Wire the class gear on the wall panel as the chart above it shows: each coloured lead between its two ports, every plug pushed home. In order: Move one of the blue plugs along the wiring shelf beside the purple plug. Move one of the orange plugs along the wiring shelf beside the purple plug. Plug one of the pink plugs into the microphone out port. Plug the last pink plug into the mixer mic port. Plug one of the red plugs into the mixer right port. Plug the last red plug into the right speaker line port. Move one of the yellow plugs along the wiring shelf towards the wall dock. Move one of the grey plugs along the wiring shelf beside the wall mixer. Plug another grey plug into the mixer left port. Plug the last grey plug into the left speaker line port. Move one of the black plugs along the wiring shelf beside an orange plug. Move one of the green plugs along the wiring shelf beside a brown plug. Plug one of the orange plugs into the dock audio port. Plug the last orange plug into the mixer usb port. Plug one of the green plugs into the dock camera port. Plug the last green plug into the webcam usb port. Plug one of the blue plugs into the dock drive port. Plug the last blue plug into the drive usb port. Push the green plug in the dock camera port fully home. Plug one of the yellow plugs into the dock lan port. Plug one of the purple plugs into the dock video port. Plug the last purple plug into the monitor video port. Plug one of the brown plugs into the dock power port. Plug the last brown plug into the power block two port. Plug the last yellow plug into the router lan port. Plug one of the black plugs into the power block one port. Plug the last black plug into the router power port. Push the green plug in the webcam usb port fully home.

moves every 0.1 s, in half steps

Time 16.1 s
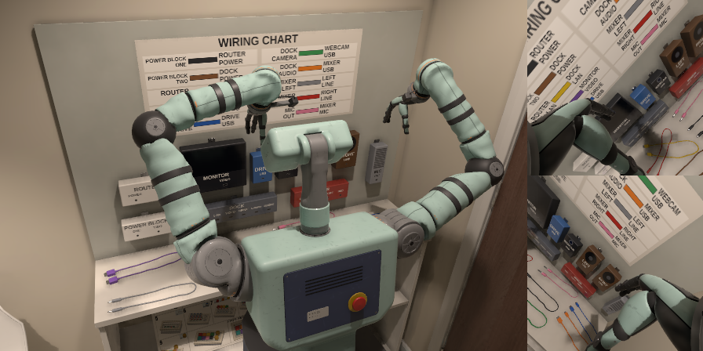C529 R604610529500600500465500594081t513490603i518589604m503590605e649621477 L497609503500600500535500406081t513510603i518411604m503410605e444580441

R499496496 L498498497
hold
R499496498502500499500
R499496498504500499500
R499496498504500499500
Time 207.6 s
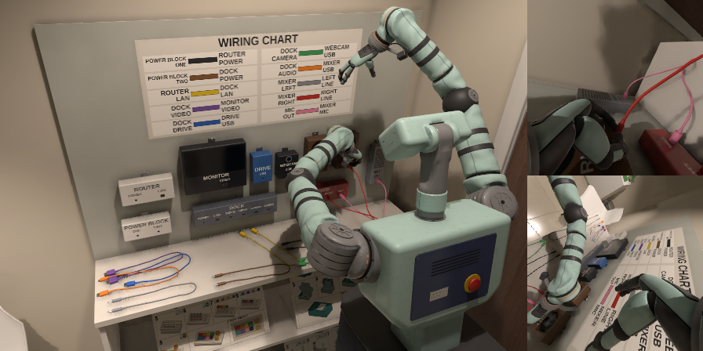C529 R576580555511585552402518491081t513490603i518589604m503590605e641586514 L584673581484590540408500462000t516470590i516453592m506462552e530643497

L499494498500510500500
L500494500500508500500
L498494501500504500500
L497494502
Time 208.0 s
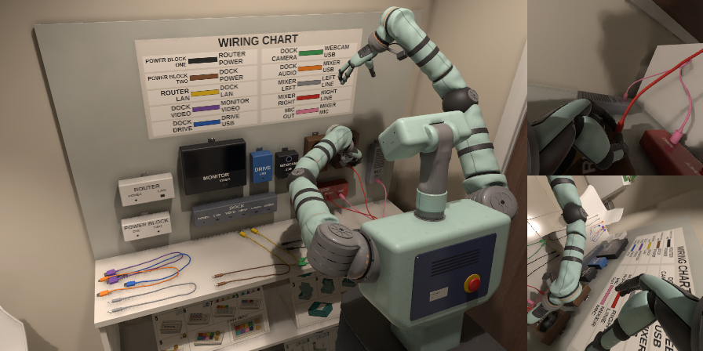C529 R576580555511585552402518491081t513490603i518589604m503590605e641586514 L584673582486590540406500466000t516470590i516453592m506462552e531644497

L495496503
hold
hold
hold
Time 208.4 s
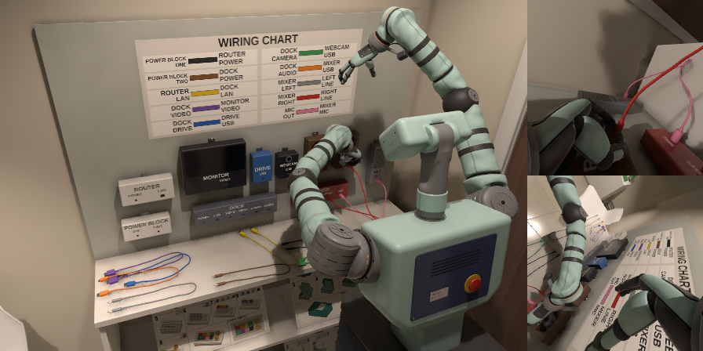C529 R576580555511585552402518491081t513490603i518589604m503590605e641586514 L584673582486590541406500467000t516470590i516453592m506462552e531644497

Lt498494497
hold
hold
Lt499492496i501507496m500501501
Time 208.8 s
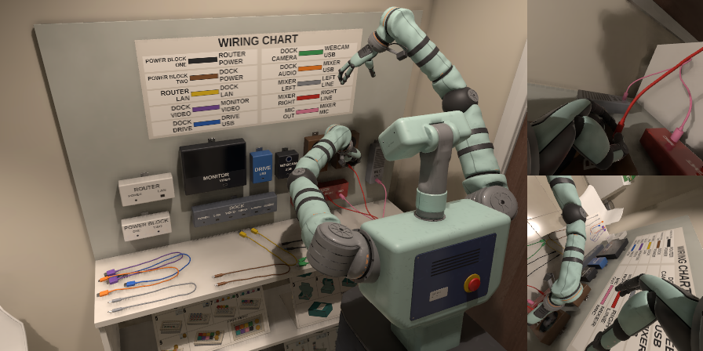C529 R576580555511585552402518491081t513490603i518589604m503590605e641586514 L584673583486590541406500467000t516470590i516453592m506462552e531644497

L497496499500504500500t500486492i502513492m500501502
L496496501500508500500t502480486i504518486
L493496505500506500500i504519486
L492498506t502479485i504520485m500500499
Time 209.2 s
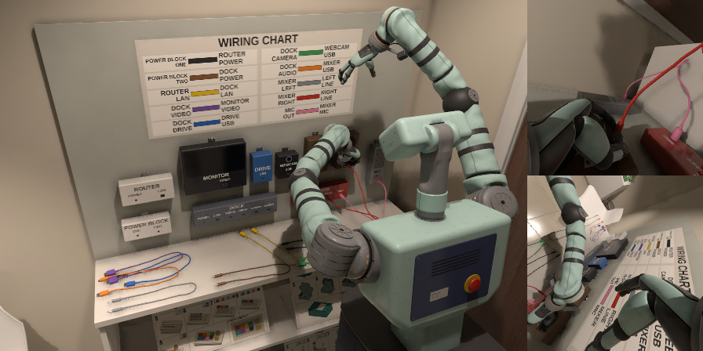C529 R576580555511585552402518491081t513490603i518589604m503590605e641586514 L583673583487590541404500471000t516470590i516453592m506463554e532644497

L490498507
L488498508t501479486
L490496510
L488496511
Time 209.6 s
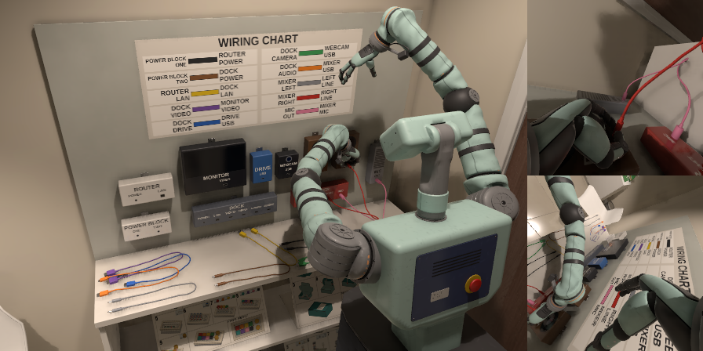C529 R576580555511585552402518491081t513490603i518589604m503590605e641586514 L583673584487590541404500471000t517468590i516452592m506463553e534644497

L490496510
L488496511
L488496511
L488496511
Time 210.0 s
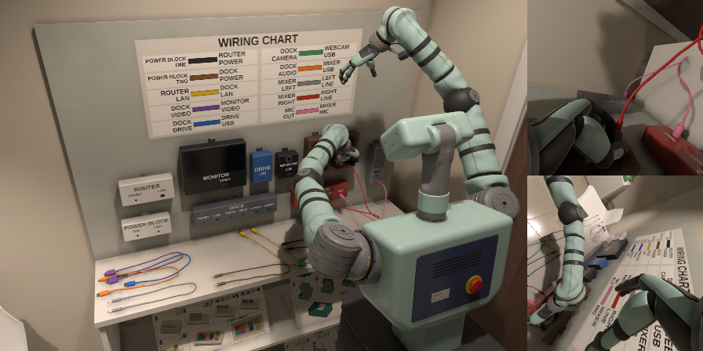C529 R576579554511585552402518491081t513490603i518589604m503590605e641586514 L583673584487590542404500472000t517468590i516453592m505463552e535644498

hold
hold
L496496501497498499500t500489494i502512493
L500496490497500499500t500499500i500502500
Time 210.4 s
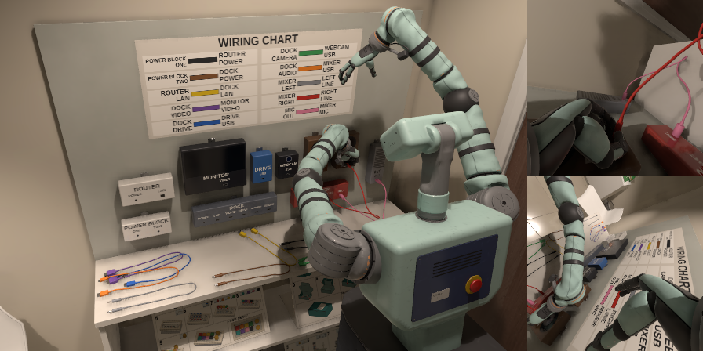C529 R576580555511585552402518491081t513490603i518589604m503590605e641586514 L583673584487590542404499472000t517469590i516453592m505463553e535644498

L502496489t500501500i500499500
Lt500502500i499498500
L503486486500500500500i500498499m499500500
L505476482t501502500i500498500
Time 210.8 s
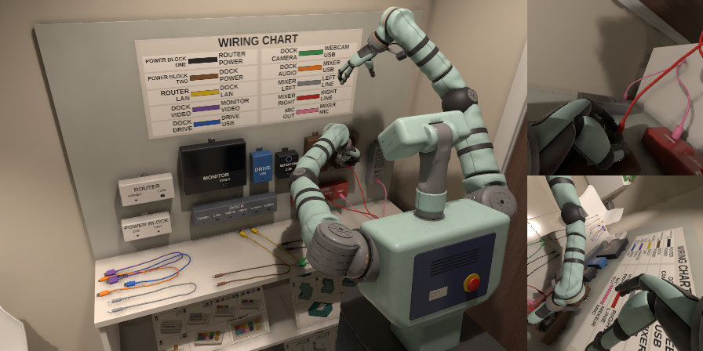C529 R576580555511585552402518491081t513490603i518589604m503590605e641586514 L583671583488590541404499473002t517471590i515450592m505463553e532644497

L505466482t501504500i500496500
L506458477t499503500m500501504
L511446466i499498499m501501506
L515440455500498500500t498501500m501501506
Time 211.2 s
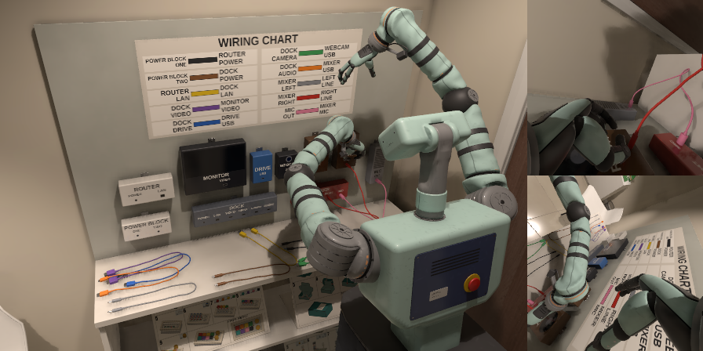C529 R576580555511585552402518491081t513490603i518589604m503590605e641586514 L585662577487590542404499472006t516474590i515447592m505464557e529640497

L519446446503490501500m500500505e470462492
L521458442503480501500m500499504e470460489
L520474445504472502500
L520488452505470504500t499500500m500500502
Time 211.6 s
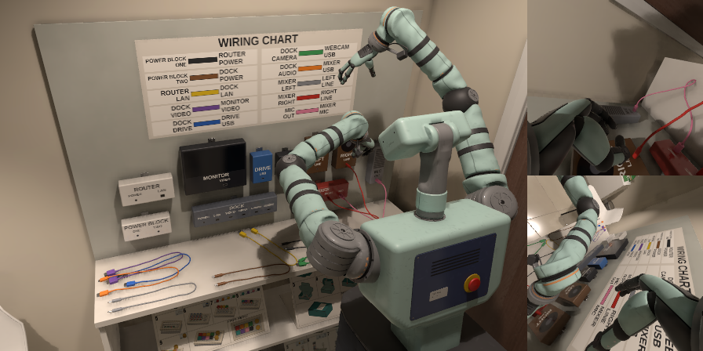C529 R576580555511585552402518491081t513490603i518589604m503590605e641586514 L589655567481589542409499459007t515474590i515447591m505463561e522631494

L518494456504470502500m500500501
L518494459504472502500
L511494473503482501500
hold
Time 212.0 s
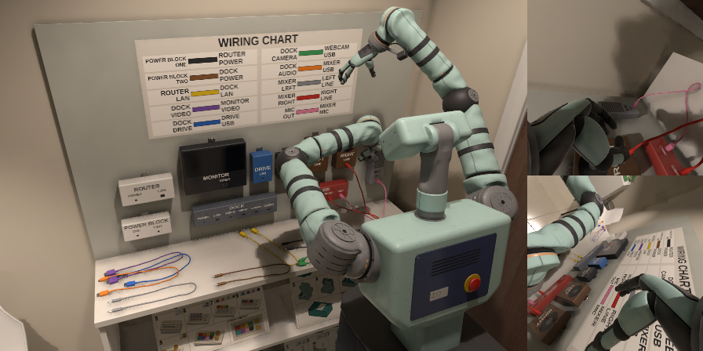C529 R576580555511585552402518491081t513490603i518589604m503590605e641586514 L592654559471587540418500442007t514474590i515447591m505464562e522625493

L499498496500500500500
hold
hold
B500501500
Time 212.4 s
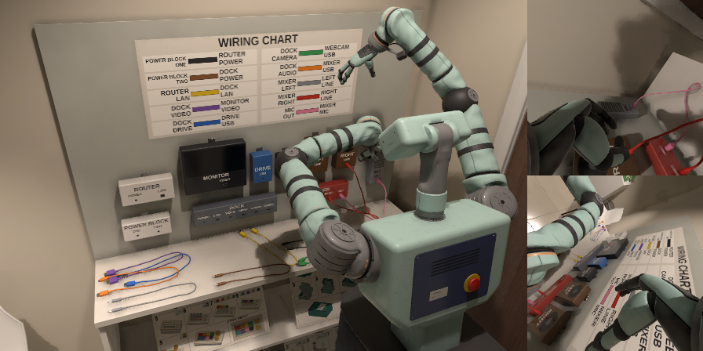C529 R576580555511585552402518491081t513490603i518589604m503590605e641586514 L592654559471587540418500442007t514474590i515447591m505464562e522625493

B500509500
B500523499
B500537498
B499548498
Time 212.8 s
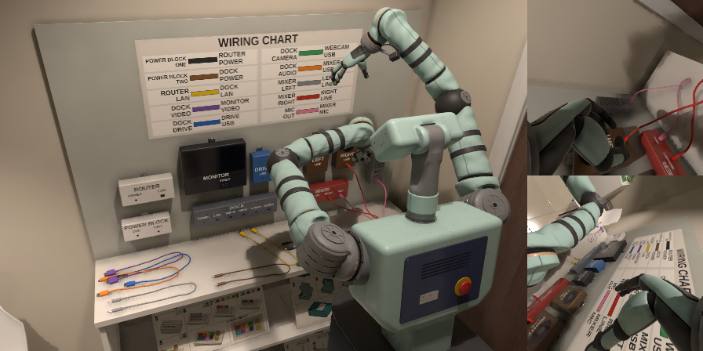C529 R567580551511585552402518492081t513490603i518589604m503590605e632586511 L583654555471587540418499443007t514474590i515447591m505464562e513625490

B499553497
L497496495 B500552497
B500546498
B499535499
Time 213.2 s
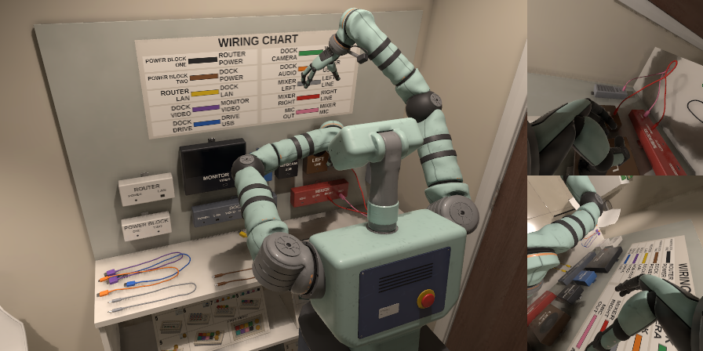C529 R544580543512585552402519493081t513490603i518589604m503590605e613586503 L561654546472587541418500443007t514474590i515447591m505464562e494625482

B500519499
hold
hold
hold
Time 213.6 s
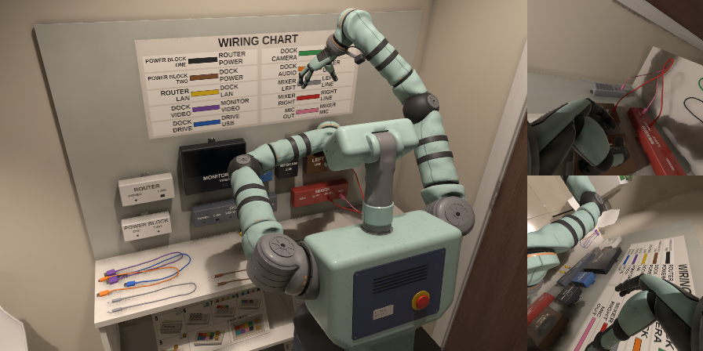C529 R545580543512585552402518493081t513490603i518589604m503590605e609586501 L561654546472587541417499444007t514474590i515447591m505464562e490625481

hold
hold
hold
hold
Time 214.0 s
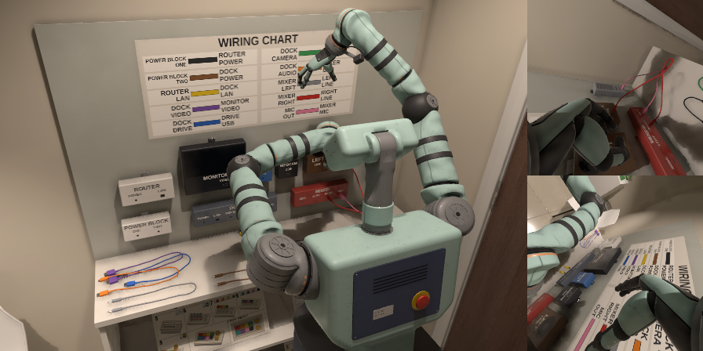C529 R543580542512585552402519493081t513490603i518589604m503590605e608586501 L560654546472587541418500443007t514474590i515447591m505464562e489625481

hold
hold
hold
L460500484505496504500t500504500i500497500
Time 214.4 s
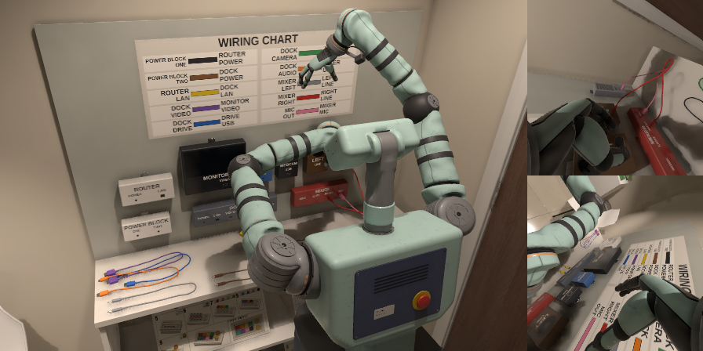C529 R544580543512585552402518493081t513490603i518589604m503590605e608586501 L560654546472587541418500443007t514474590i515447591m505464562e489625481

L419504471510494508500
L403504465510494508500
L403504465508492509500
L407506467510492510500
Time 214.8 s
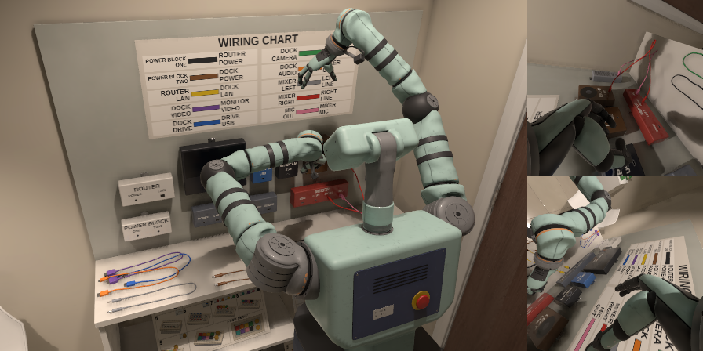C529 R543580542512585552402518493081t513490603i518589604m503590605e609586501 L538656539464581546421500439012t514478590i515444591m505464562e472625474

L410506467510492510500
L408506469508490509500
L408508469508490509500
L408514469510492510500
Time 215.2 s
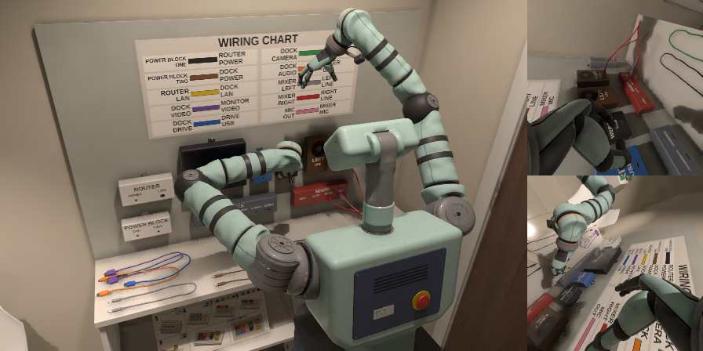C529 R544580542512585552402518493081t513490603i518589604m503590605e609586501 L518658533456574550425500434012t514478590i515444591m505463562e457627463

L410524472510492510500
L429548481507490507500
L448570492505488504500
L471586503502488503500
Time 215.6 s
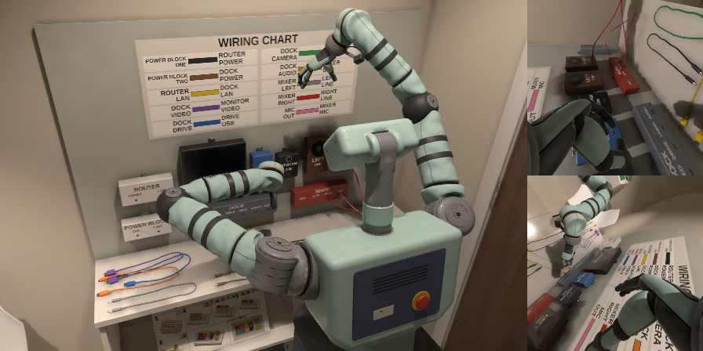C529 R543580542512585552402518493081t513490603i518589604m503590605e608586501 L504668530450570551429500429012t514478590i515444591m505463562e447635453

L488592511499490503500
L496594512499490503500
L496594512501490502500
L496594512502492499500e513562513
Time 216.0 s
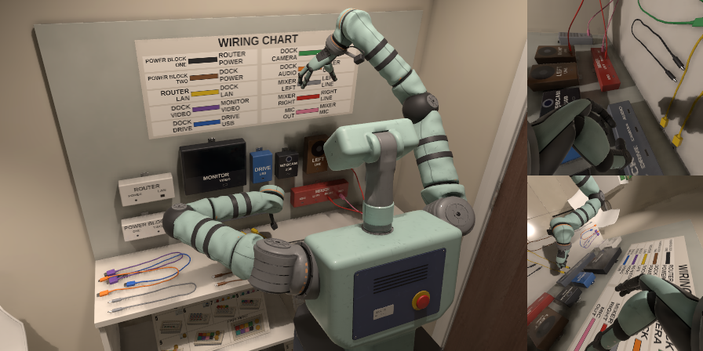C529 R543580542512585552402518493081t513490603i518589604m503590605e608586501 L501689533445569547435499424012t514478590i515444591m505463562e448649456

L496592515502494499500e514558510
L493590522500496500500e517558508
L493586525e519554506
L493576522e518546505
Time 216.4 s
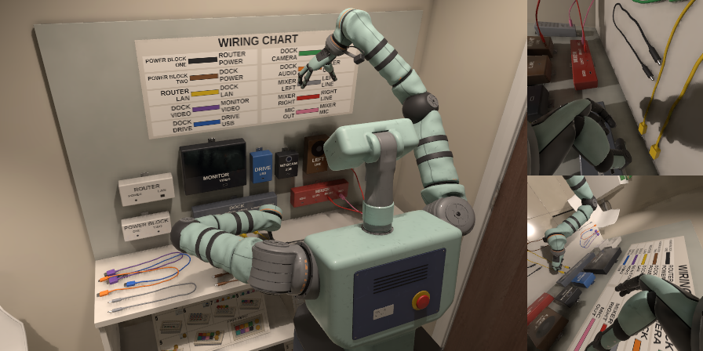C529 R543580542512585552402518493081t513490603i518589604m503590605e608586501 L499710538444570544438499422012t514478590i515444591m505463562e452661457

L494562519e515538504
L495534511e509520503
hold
hold
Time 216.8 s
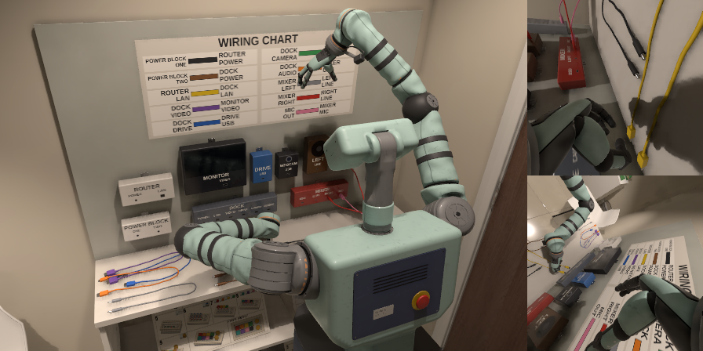C529 R543580542512585552402518493081t513490603i518589604m503590605e608586501 L498719541444570545437500422012t514478590i515444591m505463562e454666458

hold
L502496499
hold
L503496501
L503496501
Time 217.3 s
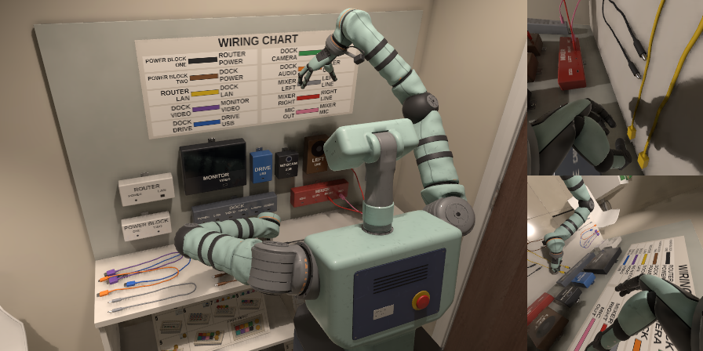C529 R543580542512585552402518493081t513490603i518589604m503590605e608586501 L499719541444570545437500422012t514478590i515444591m505463562e454666458

hold
hold
L492506520
L485518542
L484522547
